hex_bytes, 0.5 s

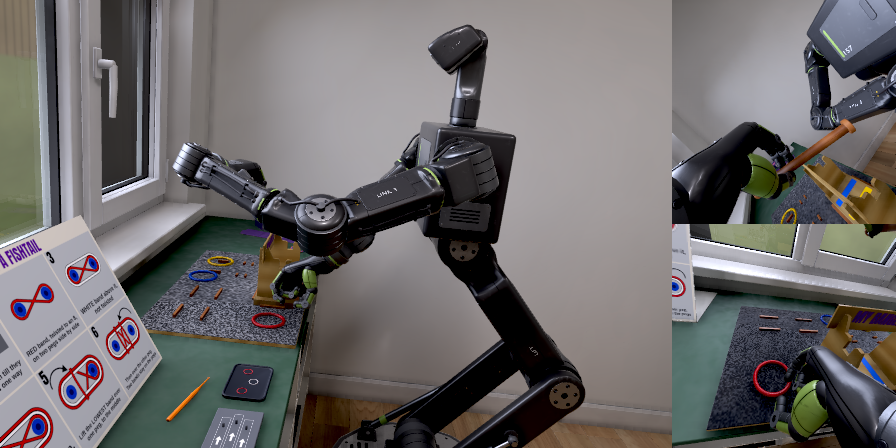R -59 470 1079, -19 91 -38, -89 1 46, 11, tips 17 28 106, 18 66 108, 6 43 74, -10 40 66, -21 39 60. L -164 256 1187, 22 81 54, -41 58 -71, 9, tips 15 -34 124, 23 -59 125, 6 -58 125, -10 -43 56, -22 -42 51. Base. Camera 515, 2 24 97, 99 -10 0

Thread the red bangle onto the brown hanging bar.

86E8219ED7E07FB80FE26800800800800800800800800800800800800800800800800800800800800800FFF800800800800800800800800800800800800800800800800800800
